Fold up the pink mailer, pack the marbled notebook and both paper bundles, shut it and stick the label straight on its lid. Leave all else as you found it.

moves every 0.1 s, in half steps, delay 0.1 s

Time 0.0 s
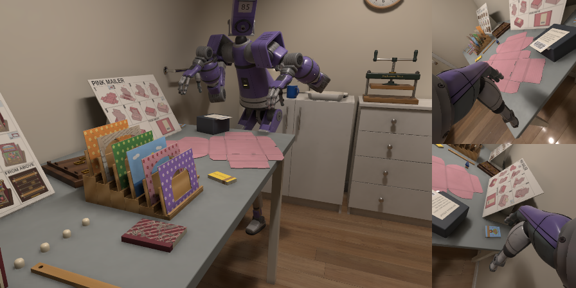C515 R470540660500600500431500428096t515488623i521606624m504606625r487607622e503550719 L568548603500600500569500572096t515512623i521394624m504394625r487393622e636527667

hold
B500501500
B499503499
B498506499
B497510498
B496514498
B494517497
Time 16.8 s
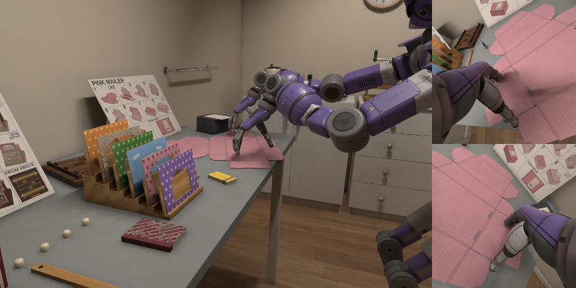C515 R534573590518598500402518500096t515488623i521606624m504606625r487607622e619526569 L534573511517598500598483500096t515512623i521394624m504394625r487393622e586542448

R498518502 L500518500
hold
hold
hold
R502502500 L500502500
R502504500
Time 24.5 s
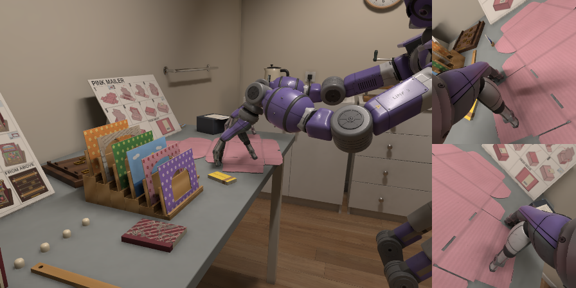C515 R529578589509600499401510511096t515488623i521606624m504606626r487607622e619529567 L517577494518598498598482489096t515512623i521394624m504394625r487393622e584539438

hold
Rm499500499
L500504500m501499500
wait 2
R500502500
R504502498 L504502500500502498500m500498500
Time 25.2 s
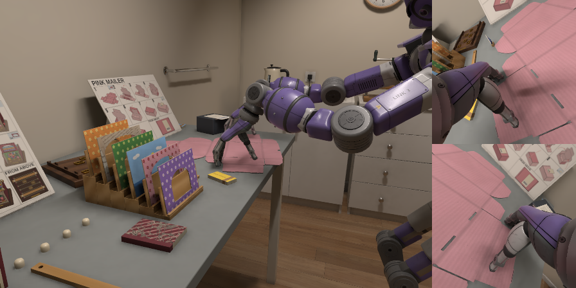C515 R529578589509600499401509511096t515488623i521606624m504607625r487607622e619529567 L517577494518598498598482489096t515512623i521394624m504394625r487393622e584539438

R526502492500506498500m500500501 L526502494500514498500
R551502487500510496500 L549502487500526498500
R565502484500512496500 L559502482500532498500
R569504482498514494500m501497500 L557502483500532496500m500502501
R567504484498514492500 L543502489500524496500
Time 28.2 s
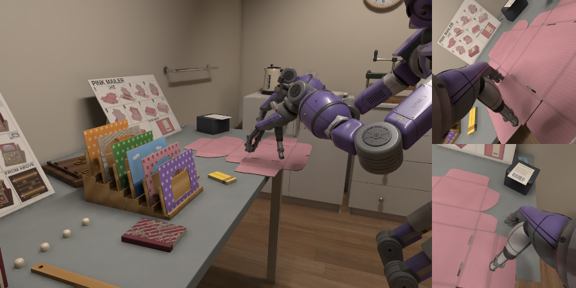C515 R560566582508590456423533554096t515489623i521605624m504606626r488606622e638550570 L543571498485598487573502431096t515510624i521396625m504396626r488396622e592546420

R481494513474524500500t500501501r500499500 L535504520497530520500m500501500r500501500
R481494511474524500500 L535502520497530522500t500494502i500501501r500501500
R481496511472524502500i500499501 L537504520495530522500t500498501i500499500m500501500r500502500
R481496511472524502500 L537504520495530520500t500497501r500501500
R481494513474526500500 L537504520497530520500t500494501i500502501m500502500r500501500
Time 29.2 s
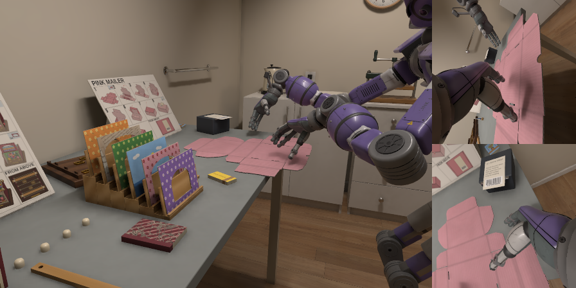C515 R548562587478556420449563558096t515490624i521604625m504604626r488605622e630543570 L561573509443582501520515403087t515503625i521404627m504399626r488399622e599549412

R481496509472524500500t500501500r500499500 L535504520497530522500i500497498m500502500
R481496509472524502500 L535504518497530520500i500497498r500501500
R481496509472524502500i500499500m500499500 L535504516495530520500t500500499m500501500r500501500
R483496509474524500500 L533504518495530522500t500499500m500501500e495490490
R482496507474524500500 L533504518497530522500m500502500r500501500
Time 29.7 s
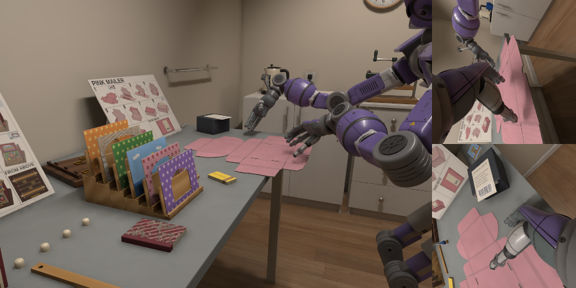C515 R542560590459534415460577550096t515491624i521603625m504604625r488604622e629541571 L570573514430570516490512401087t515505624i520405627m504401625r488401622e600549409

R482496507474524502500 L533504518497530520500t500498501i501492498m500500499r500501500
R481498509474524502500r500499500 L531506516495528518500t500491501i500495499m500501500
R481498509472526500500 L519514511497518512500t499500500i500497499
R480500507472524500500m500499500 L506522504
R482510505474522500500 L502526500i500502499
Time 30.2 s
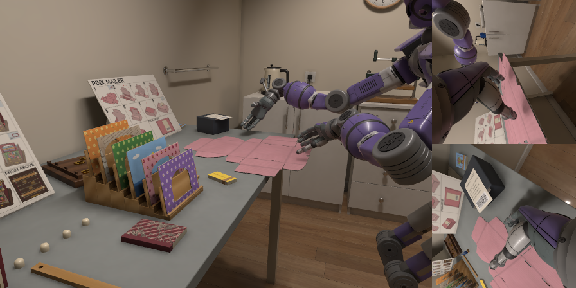C515 R536558592440512421470588537096t515491624i521603625m504603625r488603622e627540569 L578574519424557532464505407083t515499625i521400626m504403625r488402621e599547408

R484518505478522501500 L500526500t500497500i501500500m500501500
R492514502486514501500 L500520500t500489501i500503501m500503500
L500516500t500501500i500501500m500501500
L500512500t501505499m500499500
L498512500t501508499i500500499
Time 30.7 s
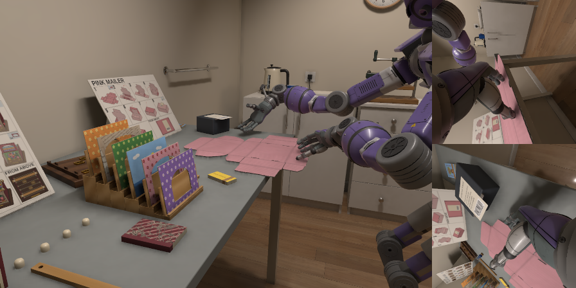C515 R533560593430500429474593526096t515491624i521603625m504602625r488603622e627542567 L578580519425557532464505407079t514497625i521403626m504405625r488402621e602549408

L498514498t502505499
L500512498t502504499i500500499
L500508500i501501499
Lt502501500
Lt502500500i500500501
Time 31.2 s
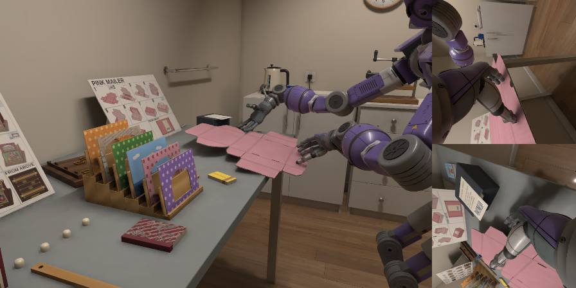C515 R533560593430500429474593526096t515491624i521603625m504602625r488603622e627542567 L578583519425557532464505407088t514506624i521403625m504403625r488402621e603550408

Lt502499500
R496502496
R481504481 Lt501498501
R468508464500502500500t500501501i500499501
R463508452500504500500 Lt501497501
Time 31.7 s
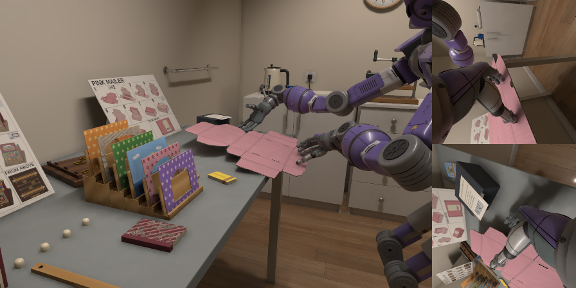C515 R531561592430500429474593526096t515491624i521603625m504602625r488603622e626541566 L578583519425557532464505407088t515506624i521403626m504403625r488402621e603550408

R465506448500508500500m500499500r500499500
R469502448500510502500
R471500446498510502500t500501500m500501500 Lt501497501
R471500446498510500500m500499500e500518462 Lt501497500
R471498448498510502500m500499500e506518474 L500498500t500499500
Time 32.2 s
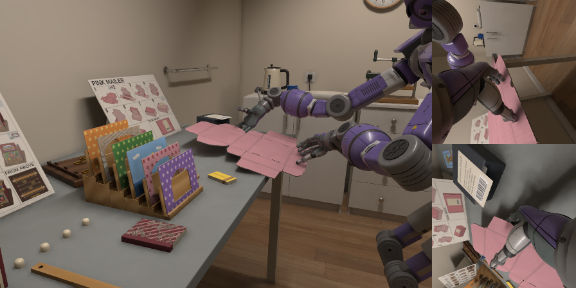C515 R522562578425499434475593527095t515492624i521602626m504602625r488602622e624545556 L578583519425557532464505407086t515504625i521403626m504403625r488402621e603550408

R482500467e507514486 L500492500
Re502506496 L498484500t499501500
R500500500 L498480500t499501500
L498480500
Ri500499500 L498480500
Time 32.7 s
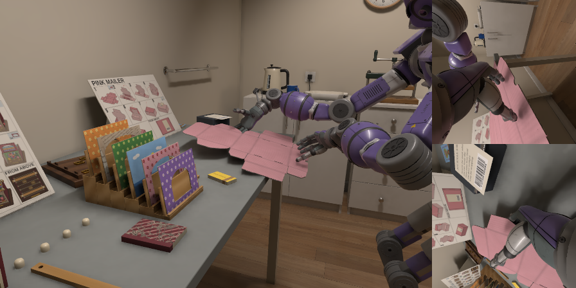C515 R518562571422498437475593528094t515493624i521602626m504601625r488602622e624548552 L578580519425557532464505407085t515503625i521403626m504403625r488402621e602549408

L494482502
L473486512
L449490521
L435496526
L435498526
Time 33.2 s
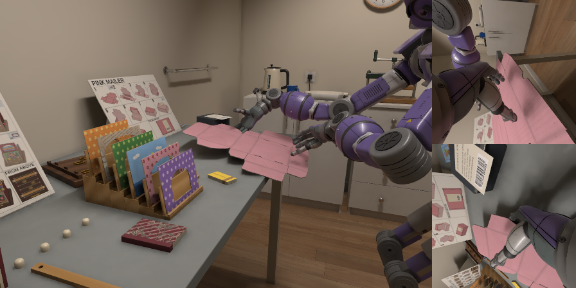C515 R518562571422498437475593528093t515493624i521601625m504601625r488602622e624547552 L572576522425557532464505407085t515503625i521403626m504403625r488402621e597547410

L435500526
L439504524
L463510514
L484514505
L498516502
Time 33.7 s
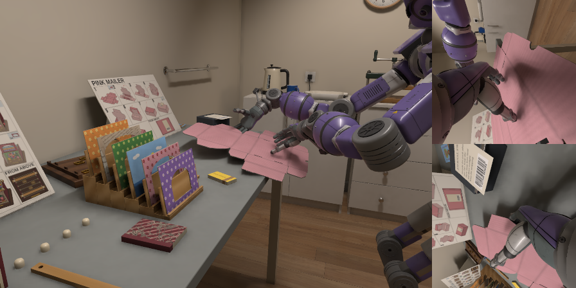C515 R518562571422498437475593528093t515493624i521601625m504601625r488602622e624547552 L556577528425557532464505407085t515503625i521403626m504403625r488402621e591543417

L500514500
L500512500
Lt503500500
Li502499500
Lt504499500i503499499
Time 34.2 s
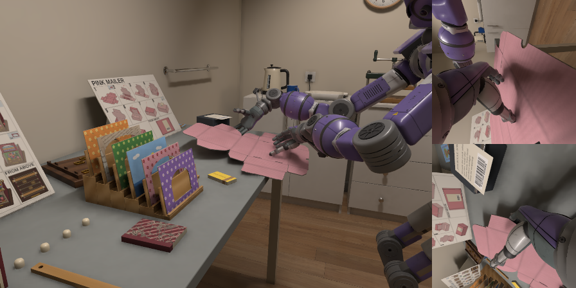C515 R518562571422498437475593528094t515493624i521601625m504601625r488602622e624547552 L556579528425557533464505407086t512504624i519404626m504403625r488402621e592544417

hold
L498512500t505499500i504499499
L500518498
L500522498t506498501
L500524498i504499501
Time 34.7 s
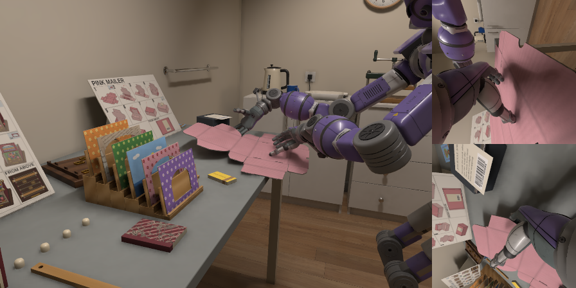C515 R518562571422498437475593527094t515493624i521602625m504601625r488602622e624547552 L556579528424556533464506407087t512505624i520403624m504403625r488402621e592544417

L500522498t507497501
L498524498t508497501i505498501
Lt509497501i506498500
Lt510497501
Lt511497501
Ri501498501 Lt512496501i507498500
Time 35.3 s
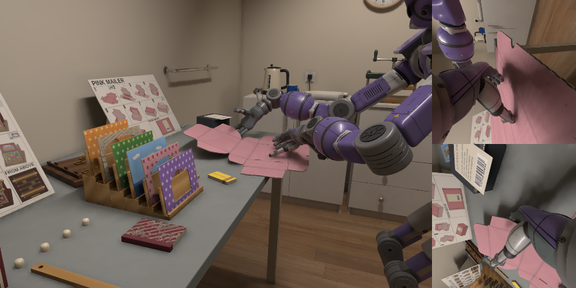C515 R518562571422498437475593527094t515493624i521602625m504601625r488602622e624548552 L556580528424556533464506407086t511505624i519404625m504403625r488402621e593545417

R496500498
R489498485502486500500 L498524498t513496501i508497500
R482492471504472502500i500497501 L500526498
R492484470506466506500 Lt514496502i509497500
R509478477510468507500m499499500 Lt514495502
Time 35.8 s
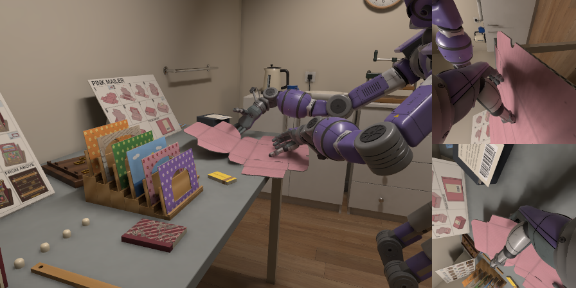C515 R517560567431499428471592526094t515493624i522601626m505602625r488603621e622544554 L556580528424555533464506407086t512505624i519404626m504403625r488402621e593545417

R521474483515468511500i500498500 Lt515495501
R527474486515470513500r499498500 L502528498t510497501i506497500
R531474486515472515500i499498500m500499500 Lt505495501i503501500m500501500
R533474488517474517500 Lt503490502i502504501m500503500
R537478490517476519500e521520509 Lt504489502
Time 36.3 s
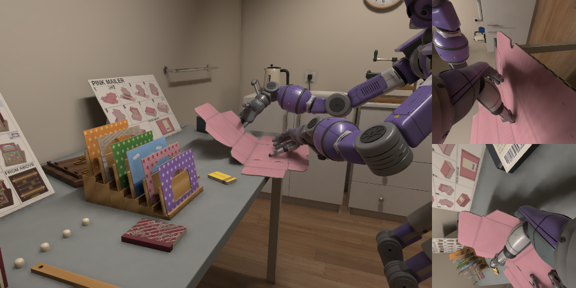C515 R524554562452503412453584528093t515493624i521600626m504602625r488603621e622542557 L556580528424556533464506407086t510504624i517404626m504404625r488402621e593546417

R539478490517476521500e529524516 L498524498t506490502i504504501
R541482490517476523500r499497501e533526520 L498524498t507493501
R544486491515478523500i500501500e533526522 L498526498t507494501
R544488491515478523500r499496501e537524524 L498526498t507495501i505503500m500499500
R544490491515478523500e538522526 L498526498t508496501i505502500
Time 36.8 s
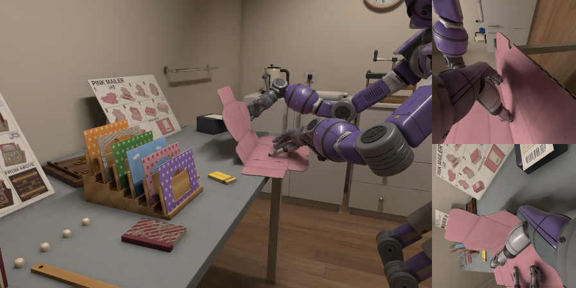C515 R536548559470510405431566529093t515493624i521600626m504601625r488603621e630549561 L556581528424556534464507407082t507501624i516404625m504406625r488402621e593546417

R544492493513480523500e540520528 L498528498t508498501
R546496495513480523500i500501500r499496501e542518526 Li506501501m501499500
R548500495514480525500e539520516 Lt509499501
R550504493514482527500r500495501 Lt509500501i506500501
R552510493512486527500r500495501 L498528498m501498500
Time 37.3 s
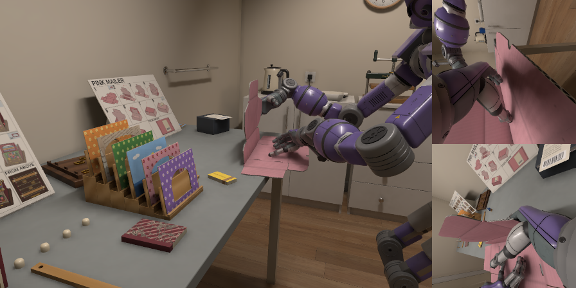C515 R550547556485519403413544522094t515493624i521602626m504601625r487603622e640555567 L556581528424555534464507407082t506502624i515404625m503405625r488402621e593546417

R555514489510492529500
R557524487508496532500
R563534484508498534500 Lt509500501
R565540482508498534500
R561540482506500532500 Lt509501501
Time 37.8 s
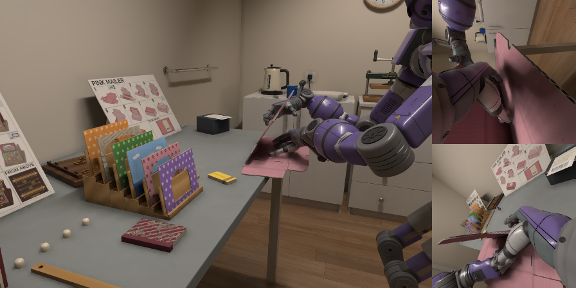C515 R566553552484524404403513520094t515493624i521602626m504601625r487602622e656566562 L557581528424555534463507407083t506502624i515404625m504404625r488402621e593546417

R535528490503500520500e549520481
R506510500500498504500r500496500e518502507
R467484510495498484500e474480540
R439466518492500468500e439462552 L496530498
R429464522492502462500
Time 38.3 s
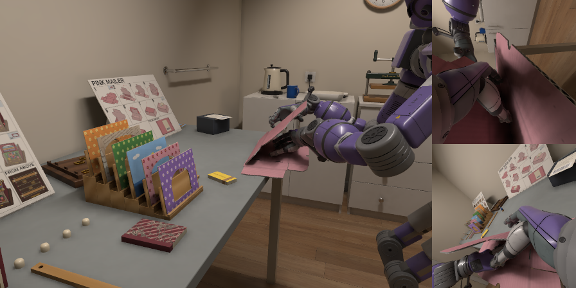C515 R568554551483524404402508519094t515493624i521602626m504601625r488598622e664569560 L557581528424555534463507407083t506502624i515404625m503404625r488402621e593546417

R425468524490504461500r499501500
R431480520488506463500
R433484518488510465500r499502500
R437494516486516467500r500502500
R441500516486518469500
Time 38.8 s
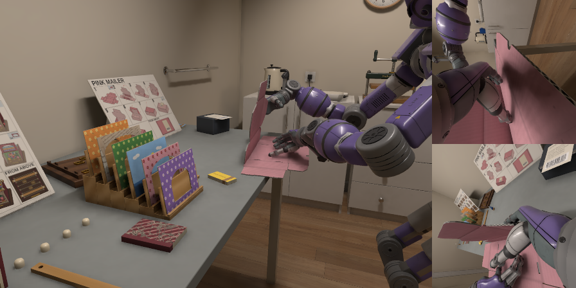C515 R550547556485518403412542521094t515493624i521602626m504601625r487600622e645556570 L557581529424555534463507407083t506502624i515405625m503404625r488402621e594546417

R445508513486520471500r500501500
R447510513484522471500m500499500
R451514523484524473500i500499500
R460516538484524475500t500503500i501500500m500497500r500497500
R482514565489518481500i500496500m500497500r500496500
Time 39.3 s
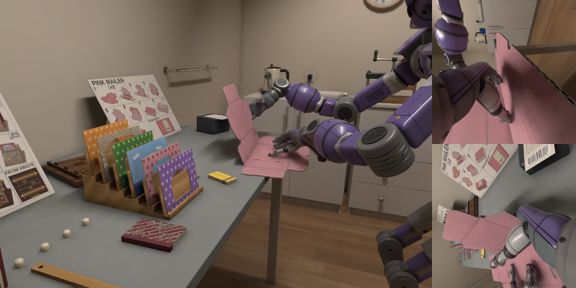C515 R537548561471510405431567528093t515493624i521601626m504600625r487602622e635548570 L557581528424555534463507407083t506502624i515405625m503404625r488402621e594546417

R503510586497508490500t500507501i500497500r500494500
R515510581510500497500t500502500i500500499m500498500r500498500
R518516563522492501500t500504500i500497499m500495500r500496500
R517520543532488502500i500496500
R514520527534486504500t500504500i500494500m500495500r500496500
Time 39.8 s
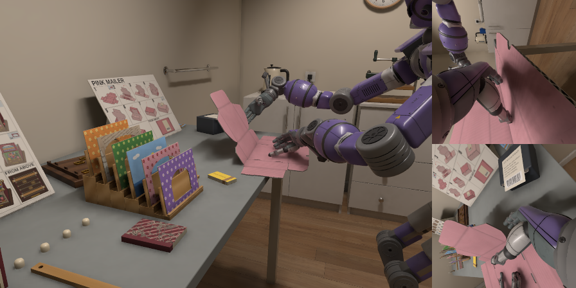C515 R539552579470518406436569534081t515499625i521596625m504595625r487595622e633540577 L557581529424555534463507407083t506502624i515405625m503403625r488402621e594546417

R513518515534484504500t500506500m500498500
R511520511536484506500t500514500i500492501m500496500r500497500
R510520507536484506500t499500500i500499500m500499500
R508520504532486504500t500506500i500494500m500496500
R504514502520492501500t500495499i500501499m500499500
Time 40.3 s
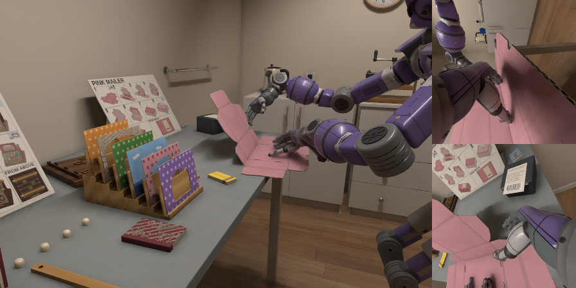C515 R544557582481547414427552545067t515508625i521589626m504590625r487591622e636539581 L557581529424555534463507407083t506502624i515405625m503403625r488402621e594546417

Rt500496500i500501500
Rt500495500m500501500
R496502502
hold
hold
R494504502
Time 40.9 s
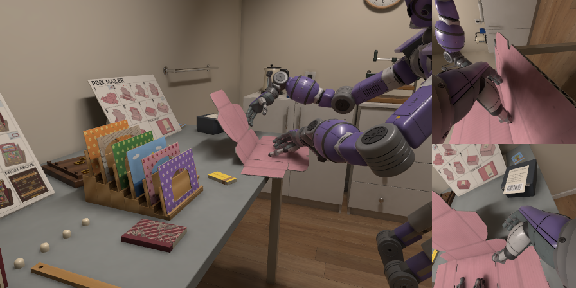C515 R544558583483552417426549546070t515504625i521589626m504589625r487591622e637540581 L557581529424555534463507407083t506502624i515405625m503403625r488402621e594546417

hold
R494504502
R496504502
hold
hold
R502510504514492503500t500501500m500499500r500498500
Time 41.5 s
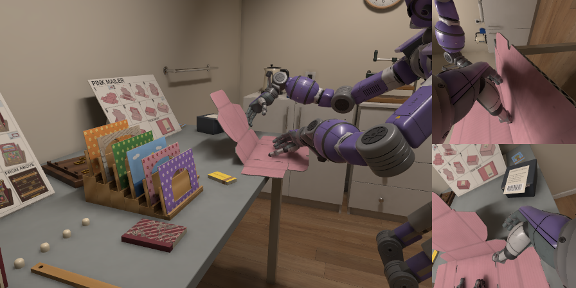C515 R544559583483552416426549546070t515504625i521589626m504589625r487591622e636539581 L557581529424555534463507407083t506502624i515405625m503403625r488402621e594546417

R508518504528486504500t500507500i500497500m500498500r500497500
R510522501534486504500t500501500i500499500m500499500r500497500
R508522500534486504500t500509500i500495500m500497500r500497500
R508522500534484504500t500501500i500499500
R508518502532484506500t500505500i500497500
